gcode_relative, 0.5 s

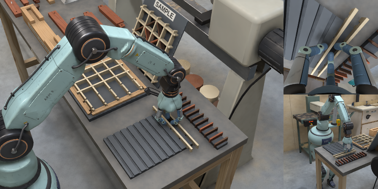R 512 -69 34, -1 0 -100, 100 -1 -1, 20, tips 0 -18 146, 16 9 146, -15 9 146. Base. Camera -65 -781 1092, 38 59 -71, 84 -55 -1

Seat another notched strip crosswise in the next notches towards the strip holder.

G91 G1 X0.0 Y-0.1 Z-3.7 A0.0 B0.0 C0.0 S10.7
M100 (thumb) 0.0 4.5 0.0
M100 (index) -4.2 -2.0 0.0
M100 (middle) 3.8 -1.9 0.2
